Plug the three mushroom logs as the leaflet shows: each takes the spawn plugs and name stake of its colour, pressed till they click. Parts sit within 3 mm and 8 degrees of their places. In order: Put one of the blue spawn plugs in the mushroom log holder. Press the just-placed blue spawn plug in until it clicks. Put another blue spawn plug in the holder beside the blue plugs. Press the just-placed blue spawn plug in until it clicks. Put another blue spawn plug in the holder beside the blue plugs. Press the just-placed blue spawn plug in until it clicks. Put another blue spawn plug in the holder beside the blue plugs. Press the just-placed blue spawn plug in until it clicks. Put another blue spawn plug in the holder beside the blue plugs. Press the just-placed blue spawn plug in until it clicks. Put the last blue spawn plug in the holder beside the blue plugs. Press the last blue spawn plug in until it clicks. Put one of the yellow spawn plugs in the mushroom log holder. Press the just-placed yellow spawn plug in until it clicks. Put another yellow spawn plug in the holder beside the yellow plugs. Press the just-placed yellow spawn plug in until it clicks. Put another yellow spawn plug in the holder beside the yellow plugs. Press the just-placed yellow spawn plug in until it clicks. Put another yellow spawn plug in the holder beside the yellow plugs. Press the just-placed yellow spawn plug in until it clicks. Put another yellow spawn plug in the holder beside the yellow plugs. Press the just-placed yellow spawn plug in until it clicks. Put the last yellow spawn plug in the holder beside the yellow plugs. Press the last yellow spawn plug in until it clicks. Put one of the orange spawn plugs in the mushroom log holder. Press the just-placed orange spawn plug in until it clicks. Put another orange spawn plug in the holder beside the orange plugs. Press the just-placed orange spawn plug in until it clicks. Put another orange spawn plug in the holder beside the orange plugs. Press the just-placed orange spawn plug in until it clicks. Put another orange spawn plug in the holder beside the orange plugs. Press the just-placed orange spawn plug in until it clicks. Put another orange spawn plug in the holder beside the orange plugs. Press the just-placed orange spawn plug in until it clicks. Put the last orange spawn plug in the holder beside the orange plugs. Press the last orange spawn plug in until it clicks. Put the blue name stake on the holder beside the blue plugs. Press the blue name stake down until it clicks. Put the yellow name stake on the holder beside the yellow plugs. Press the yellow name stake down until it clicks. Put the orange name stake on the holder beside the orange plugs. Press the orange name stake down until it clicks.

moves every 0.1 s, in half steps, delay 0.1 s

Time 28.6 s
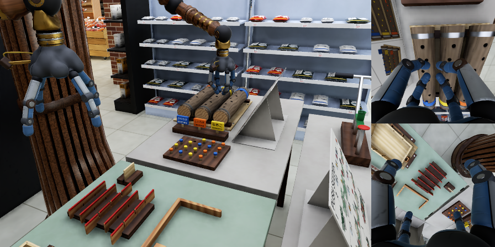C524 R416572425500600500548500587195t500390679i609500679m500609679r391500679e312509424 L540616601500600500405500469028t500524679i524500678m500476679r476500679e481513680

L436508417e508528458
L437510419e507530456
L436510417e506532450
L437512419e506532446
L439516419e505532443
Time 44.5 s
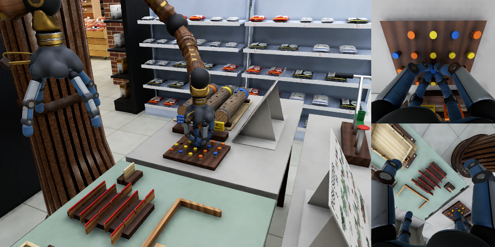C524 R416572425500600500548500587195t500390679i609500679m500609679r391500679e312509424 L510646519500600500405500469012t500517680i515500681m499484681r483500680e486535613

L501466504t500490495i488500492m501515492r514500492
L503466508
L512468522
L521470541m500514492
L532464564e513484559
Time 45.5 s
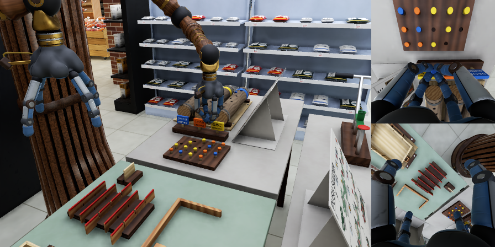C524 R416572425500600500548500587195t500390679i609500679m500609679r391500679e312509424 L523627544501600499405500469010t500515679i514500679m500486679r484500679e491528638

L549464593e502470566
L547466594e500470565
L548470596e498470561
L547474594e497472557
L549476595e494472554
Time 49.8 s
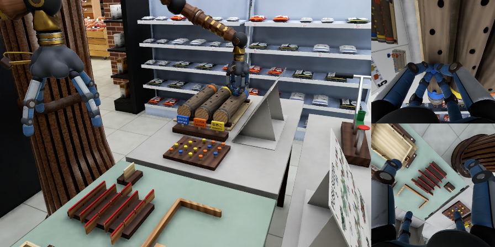C524 R417572425500600500548500587195t500390679i609500679m500609679r391500679e312509424 L566627630500600500405500469011t500516679i515500679m499485680r484500679e484512677

L498480500t500502500i502500500m500498500r499500500
L498478500t500497498i497500498m501505497r504500498e507486505
L498480500t500493497i491500496m501511495r510500496
L498486500t500490495i486500493m501515492r514500493
Lt500497501i498500501m500503501r503500501
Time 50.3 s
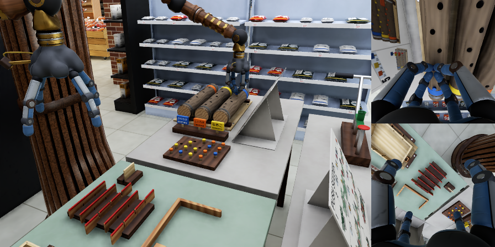C524 R416572425500600500548500587195t500390679i609500679m500609679r391500679e312509424 L566623630500600500405500469004t500513677i512500677m500489677r487501678e484510679

Lt500498502i498500502m500502502r502499502
L498502500m500503501r503499501
Lt500494500i494500500m500506500r506499500
L496502501t500496499i497500498m500504498r504500498
L498504500t500494497i492500496m500509496r509500496
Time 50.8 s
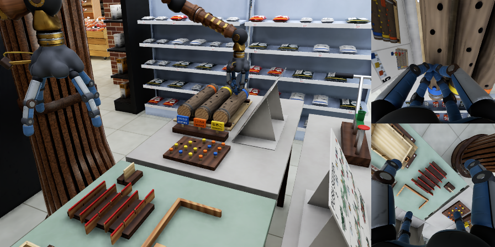C524 R417572425500600500548500587195t500390679i609500679m500609679r391500679e312509424 L566623630500600500405500469004t500512680i512500681m500489681r487500681e484510679

L498508500t500493496i490500495m500510495r510500495
L498510500
L498514500i491500496
L496518499t500489495i485500492m500516492r515500492
L496520499t500485491i479500487m500522486r522500487
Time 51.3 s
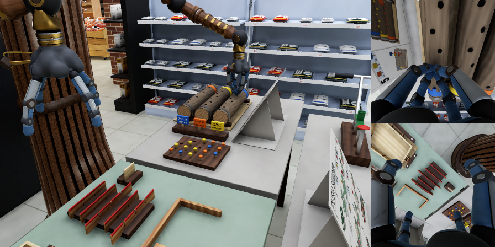C524 R416572425500600500548500587195t500390679i609500679m500609679r391500679e312509424 L567625630500600500405500469001t500511680i511500681m500490681r489500681e484511678

L496524499t500484491i478500486m500523485r523500486
hold
Lm500522486
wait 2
L496500499
L495484497t500486491i479500487r522500487
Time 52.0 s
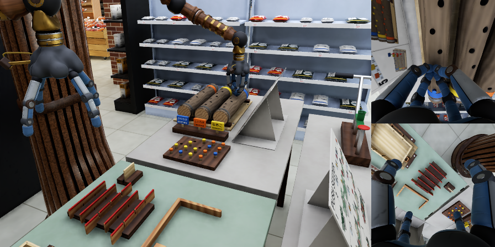C524 R416572425500600500548500588195t500390679i609500679m500609679r391500679e313509424 L567626630500600500405500469000t500510680i510500680m500491680r489500680e484512677

L492470487t500492494i487500491m500514491r514500491e504486510
L485462472t500505497i502500496m500497496r498500496e507484507
L471468442t500515501i513500499m500486498r488499498e507494495
L461480417t500513500i513500500m500486499r487499499e511504482
L458492401e515512469
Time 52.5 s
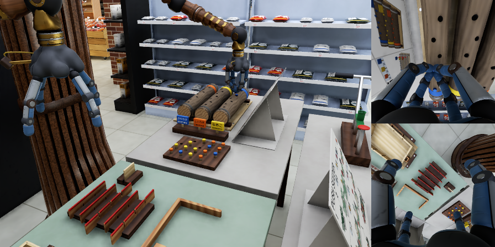C524 R417572425500600500548500587195t500390679i609500679m500609679r391500679e312509424 L564620623500600500405500469008t500515678i513500677m500487678r486501678e484510679

L455500398e516518461
L456504400e515520455
L456506400e517520451
L456508400e518520447
L454510400e517522443
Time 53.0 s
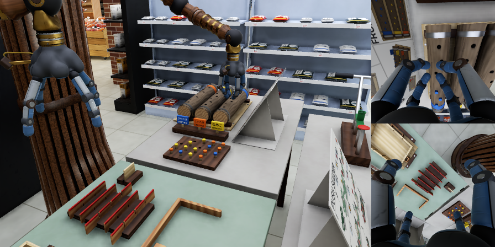C524 R417572425500600500548500587195t500390679i609500679m500609679r391500679e312509424 L552620593500600500405500469028t500524679i524500679m500476679r476500679e489515667

L456508402e517520441
L456506402e516520437
L456508400e516520433
L458510399e513520429
L458512401498500500500e511520425
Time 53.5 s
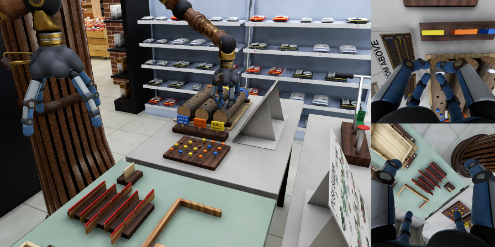C524 R416572425500600500548500587195t500390679i609500679m500609679r391500679e312509424 L540623565500600500405500469028t500524679i524500679m500476679r476500679e493521650

L456514404e508518422
L456516402e507518418
L456518402e505516414
L456520404e500514413
L459520405e498512409
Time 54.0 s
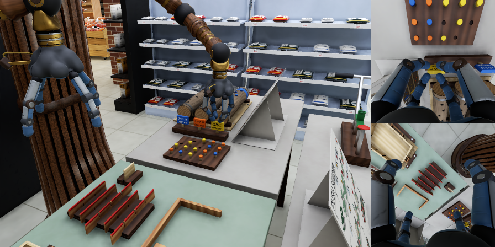C524 R416572425500600500548500587195t500390679i609500679m500609679r391500679e312509424 L530627540499600500405499469028t500524679i524500679m500476679r476500679e495524633

L460524411e494512412
L465526420e491510416
L472528440e487508431
L480528461e488508449
L489526483
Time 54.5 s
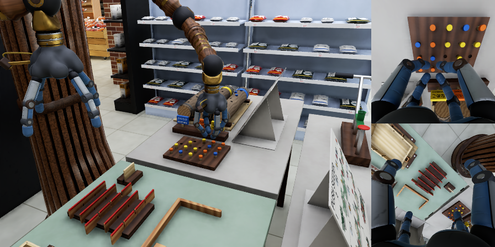C524 R416572425500600500548500588195t500390679i609500679m500609679r391500679e312509424 L520635515499600501405500469028t500524679i524500679m500476679r476500679e493527608

L498520498
hold
hold
hold
L498500502
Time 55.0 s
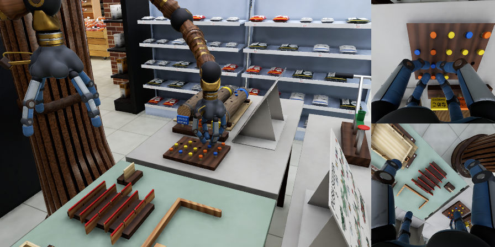C524 R416572425500600500548500588195t500390679i609500679m500609679r391500679e312509424 L520639514500600500405500469028t500524679i524500679m500476679r476500679e492528607

L498502502t500498500i499500500m500501500r501500500
L501510504t500497499i495500498m500504499r504500499
L501520504t500499500i499500500m500501500r501500500
L499528504
L498528502t500498501i499500501m500501501r501500501
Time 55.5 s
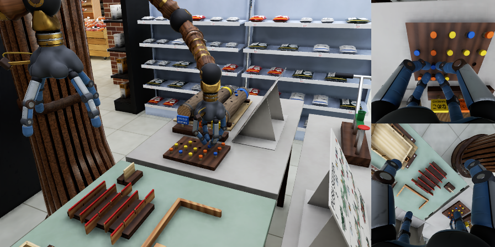C524 R416572425500600500548500587195t500390679i609500679m500609679r391500679e312509424 L520641514500600500405500469024t500522678i521500678m500478678r478500678e491529606

L499520504t500496500i496500500m500504500r504500500
L501510504t500495500i495500500m500504500r504500500
L500504502t500494500i494500500m500505500r505500500
Lt500495500i495500500m500505500r504500500
Lt500495500i494500500m500505500r505500500
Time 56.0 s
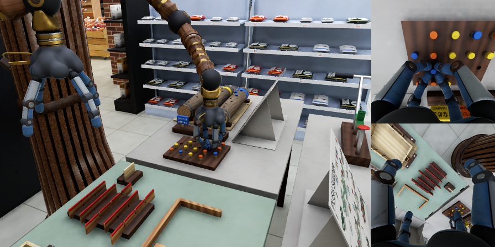C524 R416572425500600500548500587195t500390679i609500679m500609679r391500679e312509424 L520646514500600500405500469016t500518679i518500679m500482679r481500679e489531603

Lt500499500i494500500m500501500r505500500
Lt500498499i497500499m500503499r502500499
Lt500495497i493500496m500508496r507500496
L498492502t500491495i489500492m500512493r511500493
L498478502t500491495i487500492m500513493r513500493
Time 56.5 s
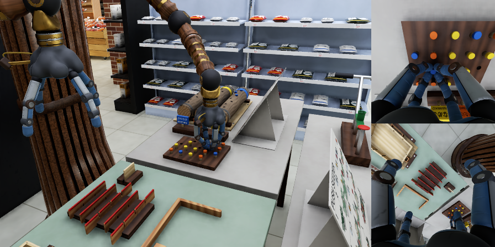C524 R416572425500600500548500587195t500390679i609500679m500609679r391500679e312509424 L520646514500600500405500469011t500515679i514500680m500484679r484500679e489531604

L501464506r512500493e516486510
L501456508i488499493e519482515
L506450523
L516450548
L525450571
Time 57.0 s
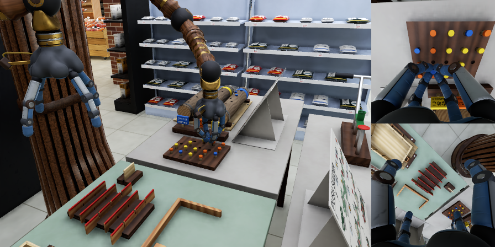C524 R416572425500600500548500588195t500390679i609500679m500609679r391500679e312509424 L521636517500600499405500469010t500514679i514500679m500485679r484500679e493528614

L530452586e516484578
L533454592e515478581
L533458596e509480580
L533462596e504480576
L534466598e500480575
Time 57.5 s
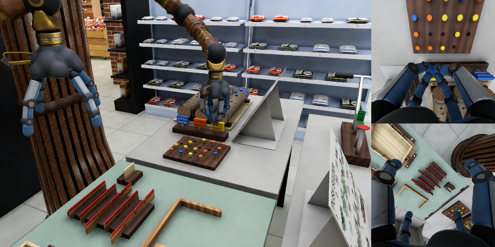C524 R416572425500600500548500587195t500390679i609500679m500609679r391500679e312509424 L528624538501600499405500469010t500514679i514500679m500485679r484500679e495524633

L536468600e497478573
L536472600e495478570
L534476600e492478566
L534480602e490478564
L536484602e489478560
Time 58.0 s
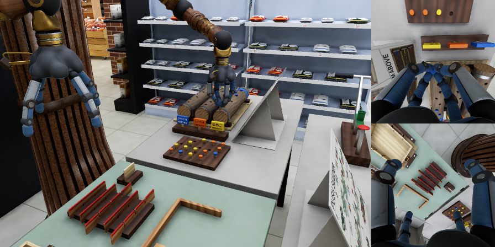C524 R416572425500600500548500587195t500390679i609500679m500609679r391500679e312509424 L537616564500600499405500469010t500514679i514500679m500485679r484500679e492519656

L536486600e487478557
L534490600e486478551
L534494602e485480549
L534498602e485482545
L536500602e484484539
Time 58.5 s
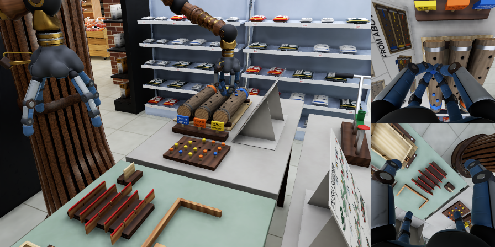C524 R416572425500600500548500587195t500390679i609500679m500609679r391500679e312509424 L547613592500600499405500469010t500514679i514500679m500485679r484500679e487513673

L536504598e485484533
L530514590e486492525
L524522575e490498514
L519530556e494504503
L511530533i489500493
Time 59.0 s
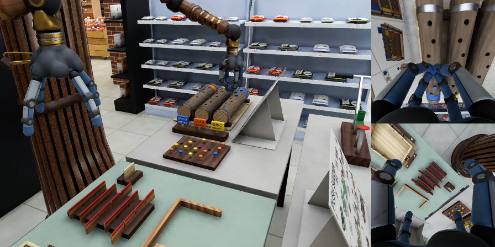C524 R416572425500600500548500587195t500390679i609500679m500609679r391500679e312509424 L556617618499600499405499469010t500514679i514500679m500485679r484500679e482510682

L502524514
L499514504
hold
hold
hold
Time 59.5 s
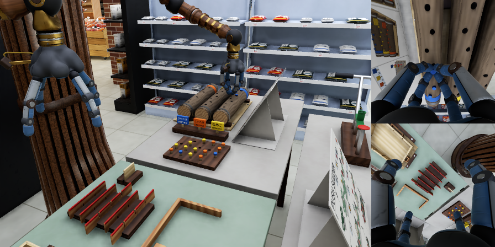C524 R417572425500600500548500588195t500390679i609500679m500609679r391500679e312509424 L557622621499600499405499469010t500514679i514500678m500485679r484500679e481512681

hold
L498508500
L498516498
L498518498
L498514500
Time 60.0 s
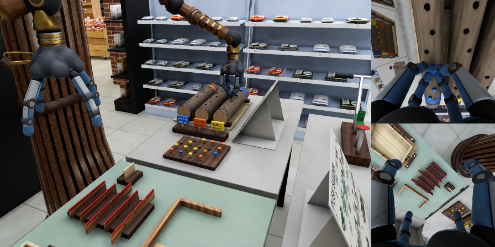C524 R417572425500600500548500587195t500390679i609500679m500609679r391500679e312509424 L557625621500600499405499469010t500514679i514500678m500485679r484500679e481513680

L496512501
L496512501
hold
hold
hold
